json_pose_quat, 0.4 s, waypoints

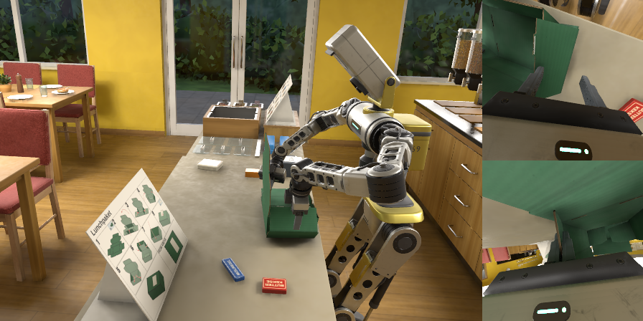R 400 -176 44, 31 76 -57, -93 38 -1, 2. L 331 187 123, 0 -35 -94, 0 94 -35, 70. Base. Camera 540 1403 762, -2 -94 -34, -100 1 3
{"right": {"position": [0.400, -0.176, 0.044], "rotation": [0.385, -0.497, 0.735, 0.255], "gripper": 0.002}, "left": {"position": [0.331, 0.187, 0.123], "rotation": [0.000, -0.002, -0.984, 0.178], "gripper": 0.070}, "base": [0.000, 0.000, 0.000]}

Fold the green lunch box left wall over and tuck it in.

{"right": {"position": [0.399, -0.175, 0.042], "rotation": [0.380, -0.497, 0.737, 0.257], "gripper": 0.000}, "left": {"position": [0.330, 0.122, 0.103], "rotation": [0.000, -0.002, -0.960, 0.280]}}
